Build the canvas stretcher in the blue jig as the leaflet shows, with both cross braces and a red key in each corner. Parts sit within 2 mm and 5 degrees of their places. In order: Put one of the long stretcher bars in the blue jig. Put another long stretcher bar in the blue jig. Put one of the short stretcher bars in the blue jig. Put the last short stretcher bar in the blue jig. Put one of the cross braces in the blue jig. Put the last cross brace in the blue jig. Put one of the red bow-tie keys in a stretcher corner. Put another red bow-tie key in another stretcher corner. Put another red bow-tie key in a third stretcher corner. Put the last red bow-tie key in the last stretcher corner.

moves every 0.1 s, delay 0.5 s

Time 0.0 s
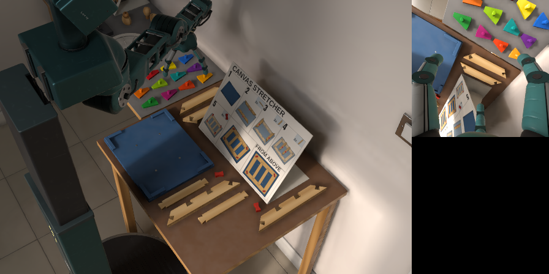C550 R481812600500600500582500557148t500416653i573542653m427542653e471736551

hold
R501500501500501499500
R505500504501504497500
R511499509502508493500e499508499
R518497513503514489500e499516498
R522495516504519486500e498520496
R523493517505522486500e498519495
R521491515506523487500e498519494
R517490511506521490500
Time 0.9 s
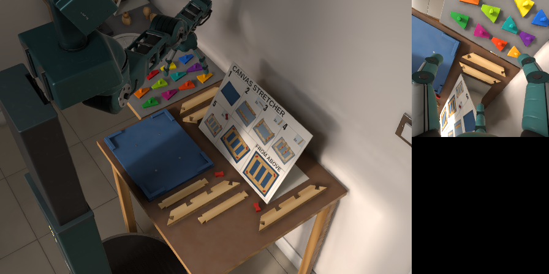C550 R482812601503600501584497554148t500416653i573542653m427542653e471737551

R512491508506516492500
R507495504504510495500
R503498502502505498500
hold
